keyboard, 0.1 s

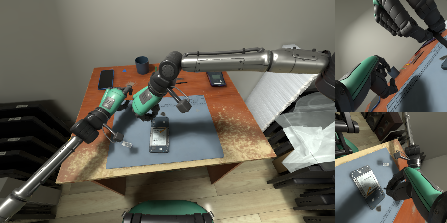R -62 412 287, 8 97 24, -91 17 -39, 0, tips 15 36 125, 21 47 122, 4 52 123, -9 33 67, -19 34 62. L -161 436 407, 24 63 74, -37 76 -53, 11, tips 17 -29 106, 18 -65 108, 7 -44 74, -10 -40 66, -21 -39 60. Base. Head 0 44. Camera 1258, 0 80 60, 100 0 0

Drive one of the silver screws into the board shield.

R> s1 e4
